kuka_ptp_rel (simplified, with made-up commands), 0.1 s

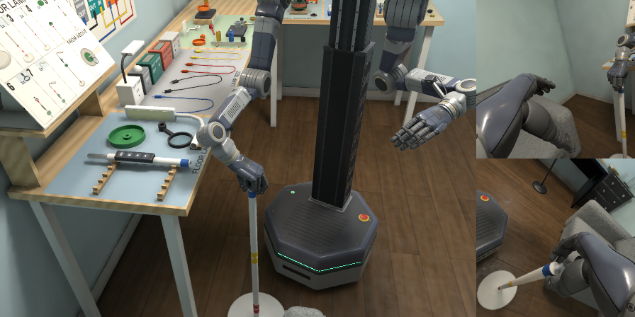R joints -5 37 1 43 35 -91 -108, 493 -69 760, 0 0 -100, -34 94 0, 28, tips 15 25 124, 24 68 125, 6 68 125, -10 40 66, -21 39 59. L joints 5 -22 61 111 92 -92 -56, 286 308 945, 40 -50 -77, -86 9 -50, 96, tips 15 12 123, 21 -106 124, 4 -106 125, -13 -107 122, -28 -104 102. Torso joints 628. Base. Camera 1308 442 1604, -66 -45 -60, -53 84 -5

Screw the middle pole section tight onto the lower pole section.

R: PTP_REL {A1 -0.02, A2 0.20, A3 0.01, A4 -0.53, A5 -0.01, A6 0.29, A7 -0.18}
R: GRIP(23.7)
R: SET_thumb({thumb_x -0.2, thumb_y 3.8, thumb_z 0.0})
R: SET_index({index_x 0.0, index_y -2.5, index_z 0.0})
R: SET_middle({middle_x 0.0, middle_y -2.3, middle_z 0.1})
